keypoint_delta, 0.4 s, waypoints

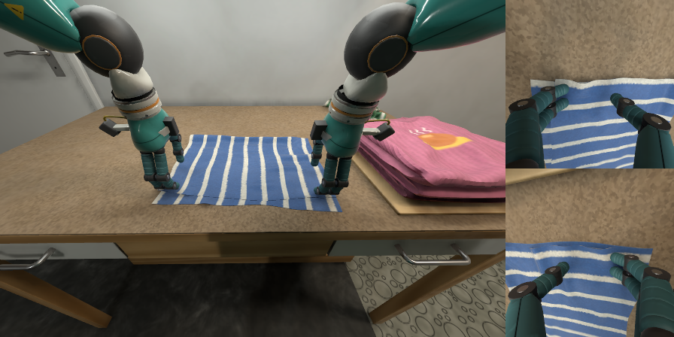R 147 234 289, 1 98 21, 0 21 -98, 60, tips 0 -39 146, 12 38 147, -12 38 147. L -178 234 305, 0 98 21, 0 -21 98, 61, tips 0 39 146, 12 -38 147, -12 -39 147. Base. Head 0 37. Camera 1060, 0 60 80, 100 0 0

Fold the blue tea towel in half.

R501503495500499506500501495t500500500i500505501m500506500 L500502497500499504500501495t500500500i500495501m500498500 B500500500 E500500
